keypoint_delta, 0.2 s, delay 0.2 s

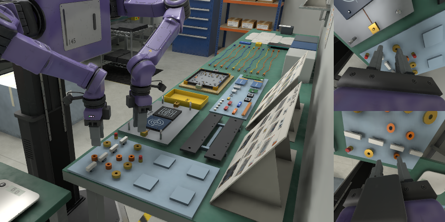R -204 519 847, 1 100 3, -1 3 -100, 38. L -75 514 932, -2 100 -6, 43 -4 -90, 33. Base. Camera 597, 2 44 90, 100 -4 0

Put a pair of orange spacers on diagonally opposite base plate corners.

R491519481508503492486499494 L481512402475502509535498518 B500500500
